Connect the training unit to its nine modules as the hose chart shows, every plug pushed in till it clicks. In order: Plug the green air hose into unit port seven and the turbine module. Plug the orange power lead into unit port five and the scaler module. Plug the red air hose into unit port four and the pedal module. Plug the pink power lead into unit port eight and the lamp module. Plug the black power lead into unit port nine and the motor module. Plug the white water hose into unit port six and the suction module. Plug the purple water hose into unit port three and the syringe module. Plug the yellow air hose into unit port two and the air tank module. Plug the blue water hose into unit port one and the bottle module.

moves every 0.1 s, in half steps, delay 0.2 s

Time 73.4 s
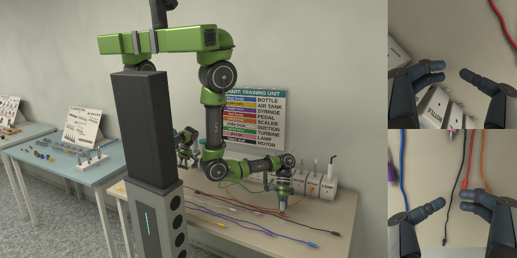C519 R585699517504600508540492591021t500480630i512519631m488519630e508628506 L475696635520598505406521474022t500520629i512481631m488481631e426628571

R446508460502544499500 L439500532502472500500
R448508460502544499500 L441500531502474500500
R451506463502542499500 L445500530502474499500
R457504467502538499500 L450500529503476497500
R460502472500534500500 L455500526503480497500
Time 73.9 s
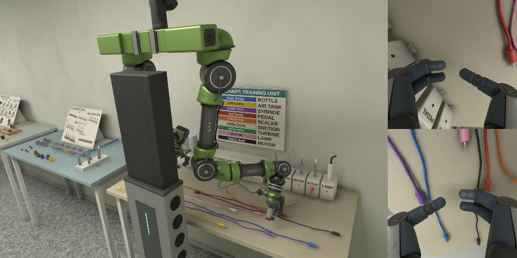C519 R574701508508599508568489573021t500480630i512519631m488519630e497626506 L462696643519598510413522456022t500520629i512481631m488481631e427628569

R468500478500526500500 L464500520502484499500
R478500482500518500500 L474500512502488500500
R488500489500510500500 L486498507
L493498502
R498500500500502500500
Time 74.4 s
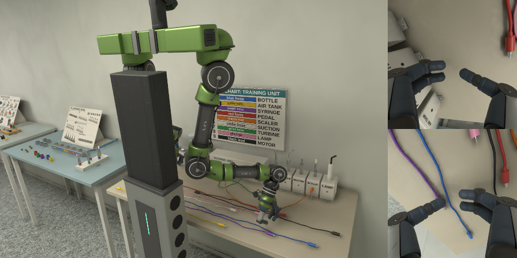C519 R567702503510599507580488558021t500480630i512519631m488519630e492625508 L455696647520597514419524446022t500520629i512481631m488481631e429628569

hold
hold
hold
R499498498
L500500498
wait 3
B500500501
B500495509
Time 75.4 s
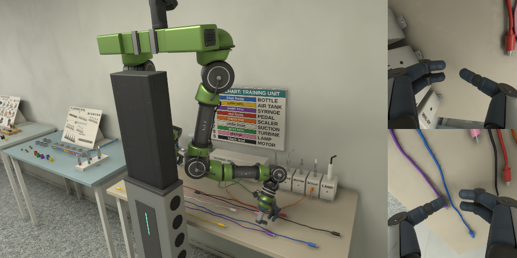C519 R567701503510599507581488558021t500480630i512519631m488519630e492625508 L455696647519597514419524446022t500520629i512481631m488481631e429628569

B499485525
B499475541
B499467554
B499462563
B499460566
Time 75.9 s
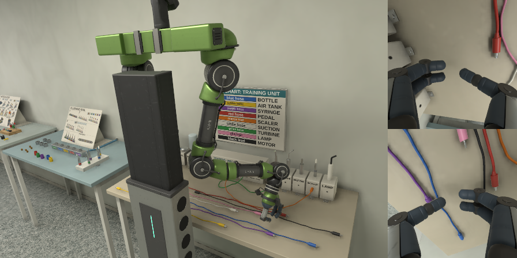C519 R574701509509599507575488565021t500480630i512519631m488519630e498625507 L449697642518597515425524439022t500520629i512481631m488481631e430628563

B499462563
B499466556
B499474544
R495498503 B499484528
hold
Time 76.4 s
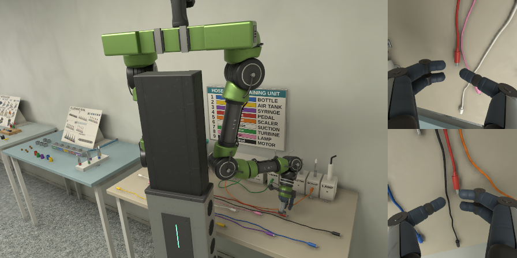C519 R594702523507599510557488581021t500480630i512519631m488519630e521625503 L440696622513597520442524422022t500520629i512481631m488481631e441628540

hold
hold
hold
hold
hold
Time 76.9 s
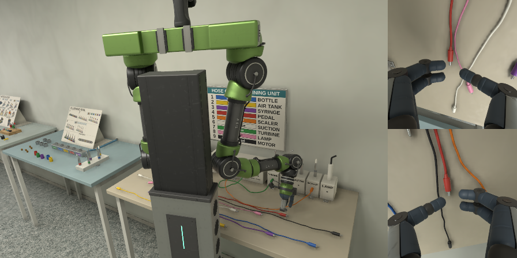C519 R594701525507599509556488582021t500480630i512519631m488519630e522625503 L438697621513597520443524421022t500520629i512481631m488481631e442628538

R495512503498500501500 L508506500497500503500
R485522511495498505500 L511518505493498504500
R477534517490498508500 L519536513488496507500
R477540517487496509500 L527550517485494509500
R486540515490498508500 L528552519483494510500
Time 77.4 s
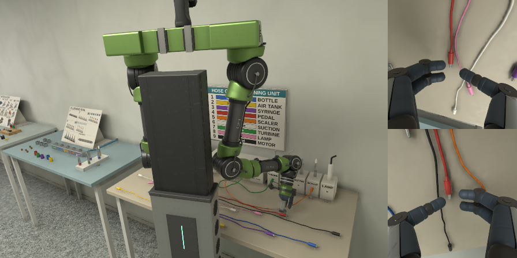C519 R592705526504600506556492583021t500480630i512519631m488519630e524625502 L441699622511598516443519420022t500520629i512481631m488481631e441628542

R495534511492498506500 L523546514483496510500
R501526504 L516536510485498509500
R501518502498500501500 L510528509490498508500
L510518511492500506500
R498506500500500500500t500499500 L509512513493500504500
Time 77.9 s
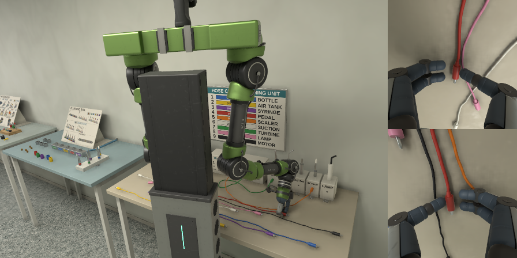C519 R590712528500600500555500584021t500481629i512519631m488519630e529627503 L445709625503600505445505417022t500520629i512481631m488481631e443628555

L509510513493500502500t500500501
R500504500t500498501 L506512508495500503500
Rt500498502
Ri500501500 L500502500
L500502500
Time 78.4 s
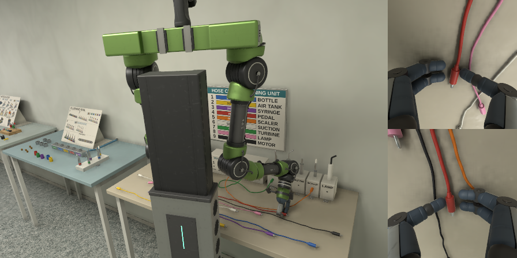C519 R590712528500600500555500584021t500481628i512518631m488519630e530627503 L447712627500600500445500417022t500520629i512481631m488481631e444628561

hold
Rt500497503
hold
R500502500 L502498499
R500500500 L502496499
R498502500t500497503
L500498498
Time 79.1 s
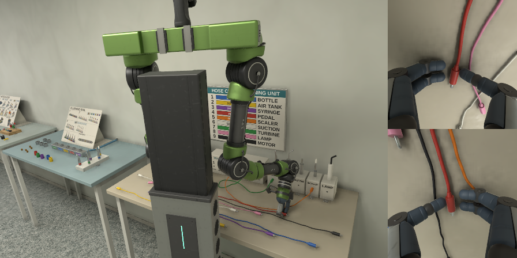C519 R590712528500600500555500584021t500481629i512519631m488519630e530627503 L447712627499600500445499417022t500520629i512481631m488481631e444628561

hold
R496506499t500497502 L499502498
hold
hold
hold
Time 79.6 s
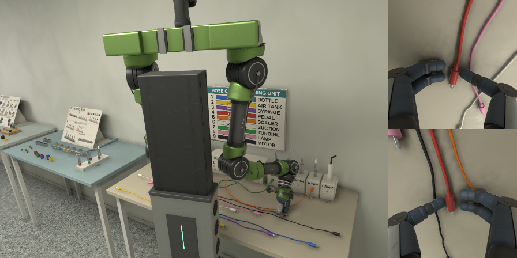C519 R590712529500600500555500584021t500480630i512519631m488519630e530627503 L447712627500600500445500417022t500520630i512481631m488481631e444628561

Rt500504501i500495500m500495500 Lt500495500i500505500m500505500
Rt500505500
R498506500t500505500i500495500m500495500 Lt500495500i500505500m500505500
Rt500505500i500495500m500495500 Lt500495500i500505500m500505500
Rt500504501i500495500m500495500 Lt500500501i500505500m500501500
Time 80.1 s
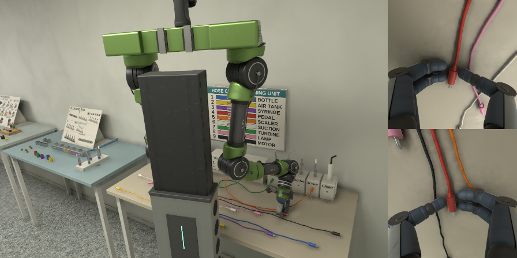C519 R590712528500600500555501584015t500483629i512516631m488516630e530627503 L447712627499600500445500417015t500516629i512484631m488484631e444628561

Rt500499501i500495500m500501500 Lt500501500i500505499
Rt500501500i500498499m500498499 Li500505500
Rt500504498i500496498m500495498 Li500502500m500500499
Rt500507497i500495497m500493497 Lt500497499i500501499m500503499
R500504498500500500500t500507497 Lt500494498i500502498m500505498
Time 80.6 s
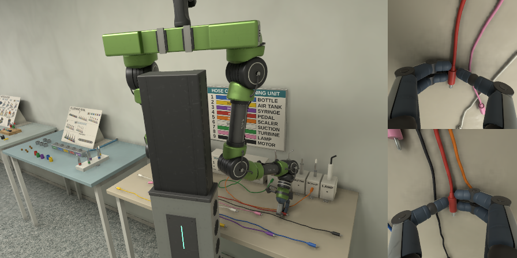C519 R590712529500600500555500584010t500486629i512512631m488514631e530627503 L447712627500600500445500417009t500515629i512490631m488486631e444628561

Lt500492496i500504497m500506497
hold
R500502498 L500498498m500506497
R500500500502500500500 L500496498502500500500
R500498500502500499500 L500494498502500499500
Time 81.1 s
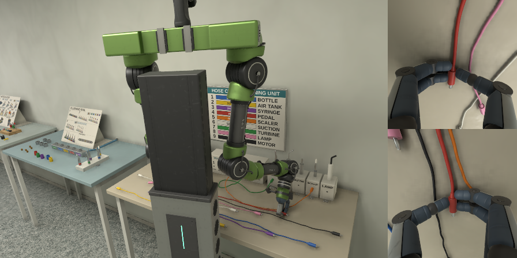C519 R590712529500600500555500584007t500488628i512511630m488513631e530627503 L447712627500600500445500417007t500513628i512491630m488487631e444628561

R500496500 L501494496505500497500
R500494500502500499500t500505498i500496498m500495498 L501494496
R500492500t500504498m500496498 L501492496505500497500
R500492500502500499500 L500490498505500497500
R500490502502500499500 L503490497505500497500
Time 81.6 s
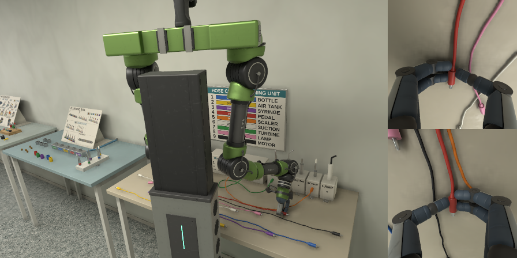C519 R590711529501600501555499584007t500487628i512512631m488513631e529626503 L447711627501600502445502417007t500513628i512491630m488487631e443628559

R498484508507500498500 L508484494507500496500
R494476515510500494500 L513476489510500492500
R492468531515496491500 L517468488513504491500
R490460549517492490500 L520462493515508491500
R486462565517484490500 L513464507510518492500
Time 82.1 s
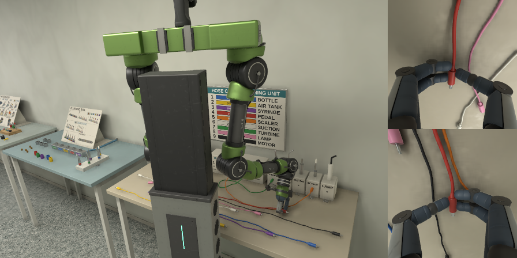C519 R590708531503600505555494583007t500487628i512511631m488513631e527626501 L449707626505600508445509417007t500513628i512491630m488487631e442628552

R481470576514474493500 L501472529503526497500
R475478578512466495500m500495498 L490478547497534503500
R469484575509462498500t500505497 L487482554492536508500
R462486569506462499500t500506497i500495497m500494497 L487484554489538512500
R459486560506462499500 L485486552488536514500
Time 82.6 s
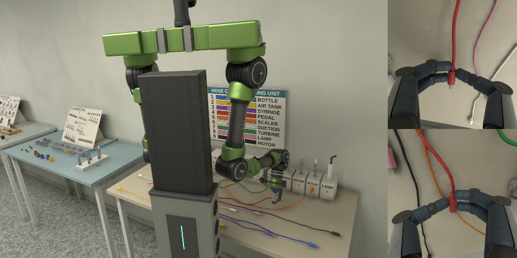C519 R586701547507598516539482590007t500487628i512511631m488513631e529625495 L450701631509599510432514428007t500513628i512491630m488487631e443628555

R455484557506462499500t500504498i500497498m500496498 L486486550488536516500
R452484554506462499500i500496498m500495498 L486484548490538514500
R449486556506462499500m500496498 L486484548496540509500
R445488557506462501500i500496498 L486486548499540504500
R444488558506460501500 L489488545500540502500
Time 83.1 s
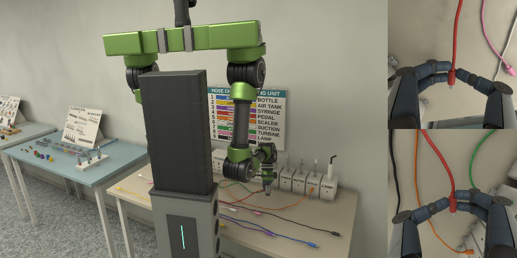C519 R578698560503598521514479597007t500488628i512512631m488513631e534625492 L447698641501600501415502448007t500513628i512491630m488487631e445627567

R444490558506458501500t500505498m500495498 L492488541500540502500
R444490558506458501500t500504498 L495490538500540500500
R444492558504458501500m500496498 L496492534502542500500
R444494560502460500500 L496494532502542500500
R444494562501460502500 L499494529502542500500
